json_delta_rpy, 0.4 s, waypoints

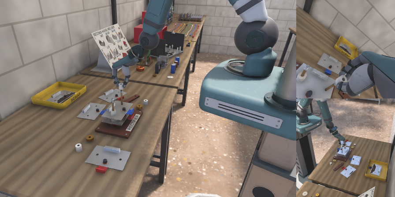R 520 84 171, 3 4 -100, 99 10 3, 13, tips 15 32 124, 24 59 126, 6 60 125. Base. Camera -23 687 552, 48 -73 -49, -83 -56 2

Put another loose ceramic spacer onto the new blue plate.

{"arm": {"position": {"x": 0.1, "y": 0.0, "z": -6.7}, "rotation": {"roll": 0.2, "pitch": -0.4, "yaw": -0.4}, "grip": 0.01, "thumb": {"thumb_x": 2.1, "thumb_y": 11.3, "thumb_z": -3.1}, "index": {"index_x": -1.5, "index_y": -7.6, "index_z": -2.1}, "middle": {"middle_x": 0.8, "middle_y": -3.8, "middle_z": -1.2}}, "base": {"forward": -0.1, "left": 0.0, "turn_left": 0.0}}
